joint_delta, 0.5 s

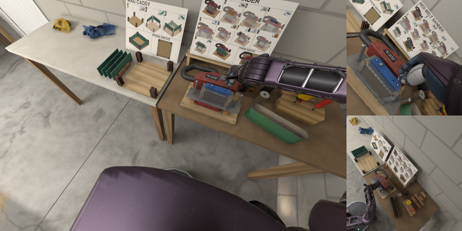R joints 98 38 -112 110 46 -57 80, 548 -80 212, 8 2 -100, 98 16 9, 3, tips 13 31 104, 20 47 105, 5 47 105, -8 34 53, -18 33 47. Torso joints 725. Base. Head 19 61. Camera 113 19 628, 46 15 -88, 32 -95 0

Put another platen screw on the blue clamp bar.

R469499497489466514508497t500502499i500498499m500499500r500500500l500500501 B500500500
